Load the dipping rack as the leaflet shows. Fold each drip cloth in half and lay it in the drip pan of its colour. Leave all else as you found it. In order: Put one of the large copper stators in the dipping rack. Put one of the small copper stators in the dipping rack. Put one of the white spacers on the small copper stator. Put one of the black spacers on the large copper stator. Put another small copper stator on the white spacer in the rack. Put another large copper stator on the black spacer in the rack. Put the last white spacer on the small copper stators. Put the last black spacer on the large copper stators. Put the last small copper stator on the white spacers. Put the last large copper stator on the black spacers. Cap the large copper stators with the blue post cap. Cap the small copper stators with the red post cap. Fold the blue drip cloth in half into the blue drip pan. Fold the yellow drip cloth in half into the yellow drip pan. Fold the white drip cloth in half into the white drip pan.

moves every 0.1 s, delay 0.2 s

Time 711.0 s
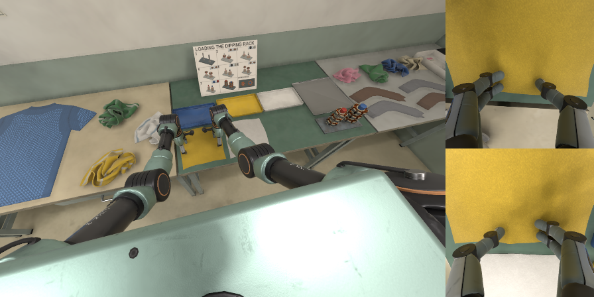C562 R492688367494600500475498597043t500472645i512529646m488535646e526607297 L444688355504600502523501403044t500529645i512470646m488466646e446608277

Rt500501501i500497500m500493500 Lt500512503
R500498499500500500500t500499502i500499501 L500498498500500500500i500491502m500496502
Rm500496501 L500499499m500496502
R500499499t500501501i500498501m500496501 Lm500496501
Rt500502500m500496500 Lm500496501
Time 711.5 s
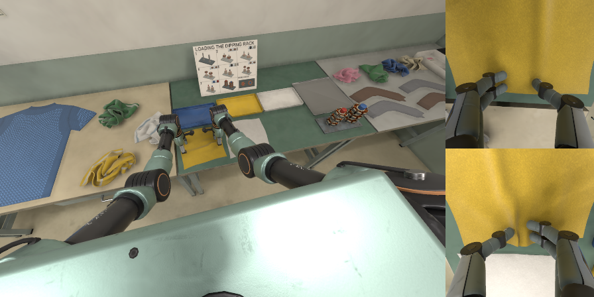C562 R492688367494600500475499597021t500482643i512519644m488522645e526607297 L444688355504600502523501403043t500531645i512470646m488471646e446608277

Rt500503500i500497500 Lm500495501
Rt500502500i500498500 Lm500494501
Rt500500501i500500501m500499500
Rt500498502 Lm500494501
Ri500501501m500500501 L500501499m500494501
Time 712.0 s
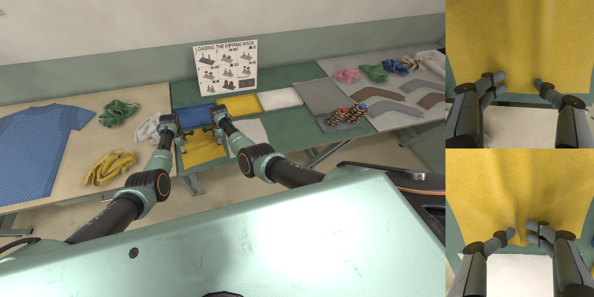C562 R492688367494600500475499597016t500484643i512516645m488519645e526607297 L444688355504600502523501403044t500531645i512469646m488471646e446608277

Rt500498501 L500502499m500493501
hold
L500503499
Lm500492501
Lm500496501
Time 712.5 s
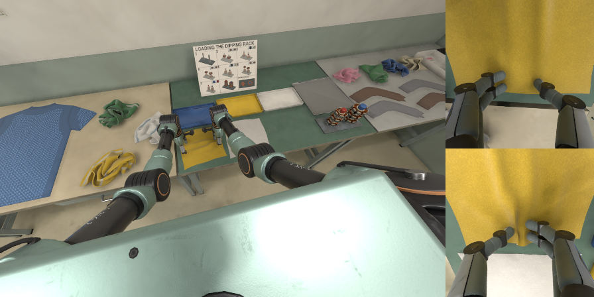C561 R492688367494600500475499597019t500482645i512517646m488519646e526607298 L444688355504600502523501403044t500531645i512469646m488471646e446608277

L501502498t500496499i500503499m500502500
Lt500490498i500507499m500506499
L501502497t500483495i500513497m500513497
L501502495t500476492i500519495m500520495
L502502494t500481493i500517495m500519495
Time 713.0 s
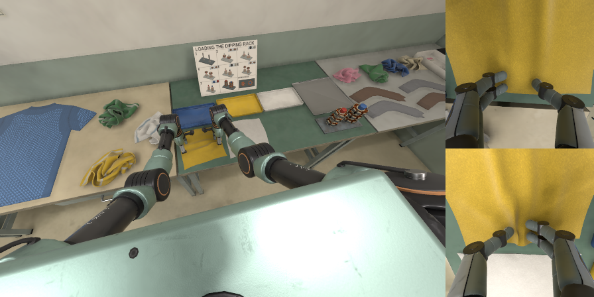C562 R492688367494600500475499597019t500482645i512517646m488518646e526607297 L444688355504600503523502403032t500523643i512475645m488474645e446608277

L502502494t500509505i500496503m500497503
Li500489505m500489505
L500501496t500518508i500487506
L500503496m500488504
L501504496t500506502i500497501m500493503
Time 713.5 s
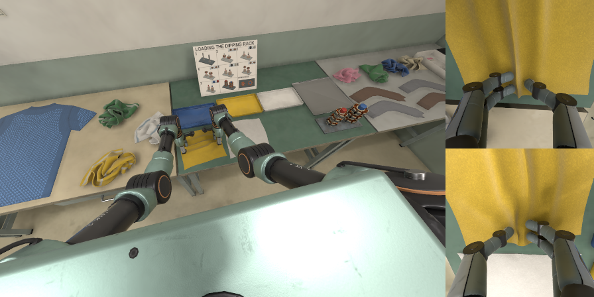C561 R492688367494600500475499597020t500481645i512517646m488519646e526607297 L445688354504600503523502403020t500518644i512479646m488483645e446609276

L501504496t500505502i500499501
L501504495t500502502i500502500m500497502
L501503495t500498500i500504499m500501500
L501503494t500492497i500509497m500506498
Lt500490496i500510497m500509498
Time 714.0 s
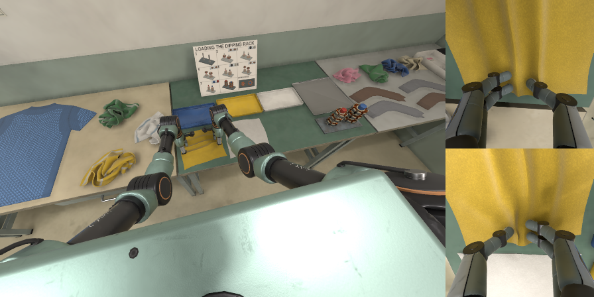C562 R492688367494600500475499597019t500481645i512517646m488519646e526607297 L445688354504600503523502403021t500518645i512479647m488481646e447610274

Lt500493497i500506498m500508498
Lt500507503i500496502m500499502
R500499499 L500499499500500500500i500493503
Li500493503
Li500497501m500496502
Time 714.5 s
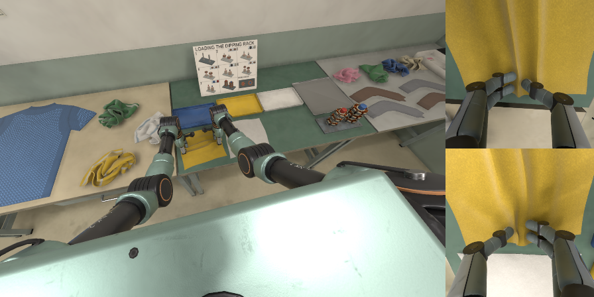C562 R492688367494600500475499597019t500481645i512517646m488518646e526607297 L445688353504600503523502403016t500516644i512483646m488483645e447611274

Lt500503501
Lm500495502
Lt500503501
Lt500503501i500500499m500494502
Lt500503501
Lt500504501m500493502
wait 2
L500499499m500493503
Rt500501500 Lt500500501i500502501m500497502
R501498499t500505499i500496499m500497500 L500499499t500494498i500503499m500503499
Rt500511496i500492497m500493498 L500499499t500487496i500508498m500509497
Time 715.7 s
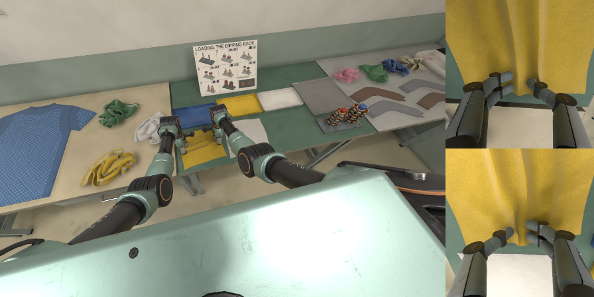C562 R492688367494600500475499597019t500481645i512517646m488518646e526606297 L445688353504600503523502403023t500521646i512481646m488482647e447611274

Rt500513495i500490497m500490497 Lt500485494i500510497m500512496
Rt500509497 Lt500503501i500499501m500499500
Rt500503499m500496499 Lt500506503m500496502
Rt500500501i500499500m500499500 L500498499i500496502
Ri500499501m500499501
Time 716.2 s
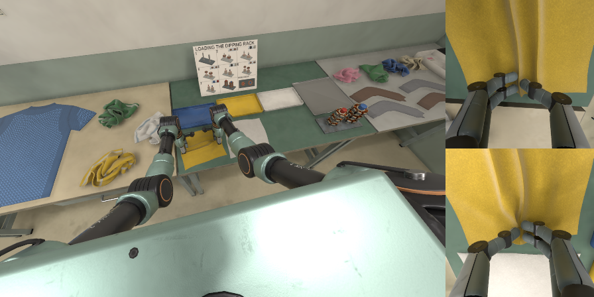C562 R492688367494600500475499597000t500493641i512509644m488510644e526607297 L445688353504600503523502403007t500512643i512487645m488489645e447611273

Rt500501500i500498500m500498500 Lt500496499i500504499m500503499
Rt500501500 Lt500488496i500509497m500509497
Rt500500501i500499500m500499500 Lt500484493i500513495m500513495
Rt500501501i500498500m500498500 Lt500490496i500508497m500508497
R500499499t500505499i500495499m500495499 Lt500491496i500509497m500508497
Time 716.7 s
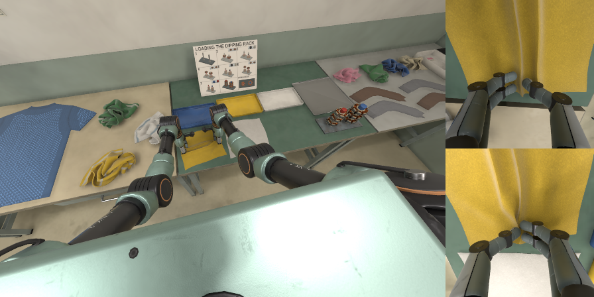C562 R492688367494600500475499597000t500493642i512508644m488510644e526607297 L445687353504600503523502403000t500508643i512491644m488491644e447611273

Rt500508497i500493498m500493498 L500498500t500489495i500510497m500509497
Rt500511495i500490496m500490496 Lt500486492i500513495m500512495
R500499498t500510495 Lt500485492
Rt500509496i500492497m500492497 L500499498t500486493i500512495m500511496
Rt500516491i500486494m500486494 Lt500478487i500518491m500517492
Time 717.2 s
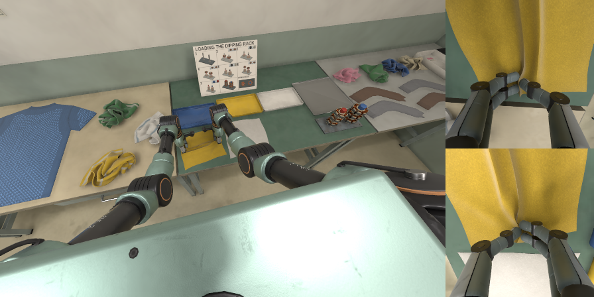C562 R492687367494600500475499597000t500494642i512507645m488508645e526607297 L445687353504600503523502403000t500507643i512491645m488493644e447611274

R501499498t500524484i500479489m500479489 Lt500475484i500522489m500520490
Rt500524484m500479489 Lt500474484m500521489
Ri500483490m500482490 Lt500474483
Rt500520487 Li500522488
Ri500489494
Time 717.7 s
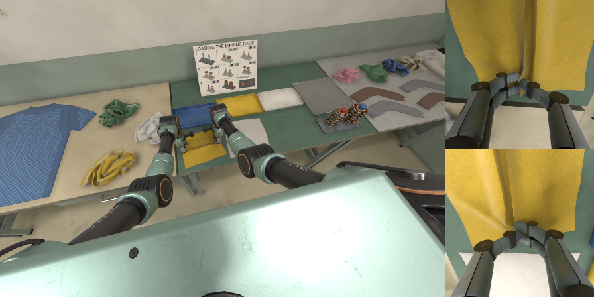C562 R492687366494600499475499597000t500501639i512496640m488503643e526607297 L445687353504600503523502403000t500507643i512491645m488494644e447611273

Rm500482491
Rt500519487
Ri500489494m500481490
Rt500520486
hold
Ri500489493m500481489
Rm500480489
R500498500i500489493 L500498500
R500496500 L500497501
R500493500t500521485 L499494502
R500491499i500489493 L499491502
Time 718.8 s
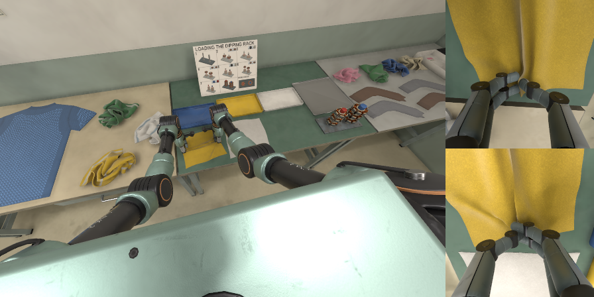C562 R492687367494600499475499597000t500502640i512494640m488503644e526607297 L445687353504600503523502403000t500506643i512492645m488494644e447610274

R500489500t500515489i500489494m500487493 L499489503
R500489500 L499488503
R500488501t500515489i500487493m500489494 L499488504
R500499499t500515490i500485492m500487493 L500499499
Ri500485492m500487493 L501504496
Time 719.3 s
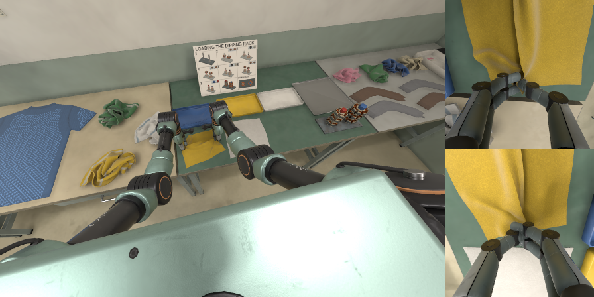C562 R492682367494600500475499597000t500510637i512493640m488493640e526607296 L444682356504600503523502403000t500505642i512494644m488494644e447609275

Rt500515490
R501498499t500485507i500511505m500512506
Rt500485507i500511505
Rt500517488i500484490m500485491
Rt500520486i500481488m500483489
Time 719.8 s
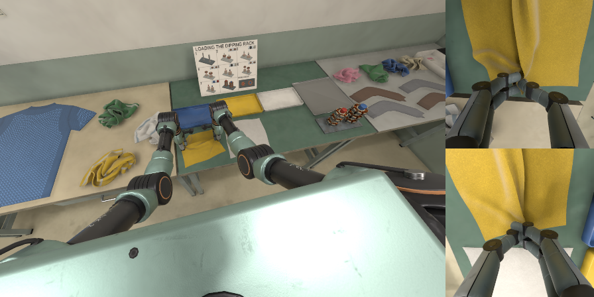C562 R492683367494600499475499597000t500507640i512496643m488495643e526607296 L444683355504600503523502403000t500505642i512494644m488494644e447610275

Rt500519487
Ri500483490m500486491
Ri500484490
hold
Rt500485506i500511504m500512505
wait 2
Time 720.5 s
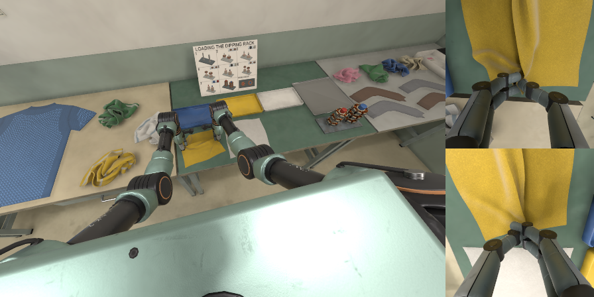C562 R492683367494600499475499597000t500509639i512493642m488493642e526607296 L444683355504600503523502403000t500505642i512494644m488494644e447610275

Rt500520486i500480488m500482489
Rt500518488i500483490m500485491
R500497498t500500499i500501499m500503499
R501495498t500475506i500519503m500523504
Rt500465507i500532505m500530505
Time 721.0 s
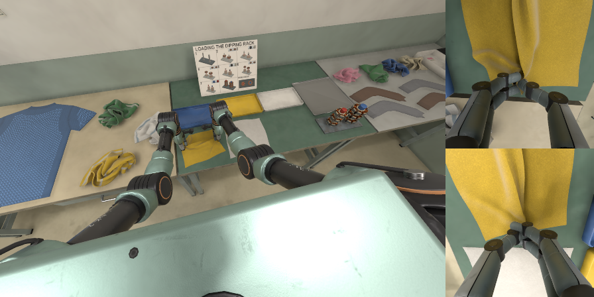C562 R492683367494600499475499597000t500510639i512493642m488493642e526607296 L444683355504600503523502403000t500505642i512494644m488494644e447610275

R501497499t500465508
Rt500468508i500528506
R500498499t500481503i500518502m500519503
hold
Rt500496499i500504500m500506500
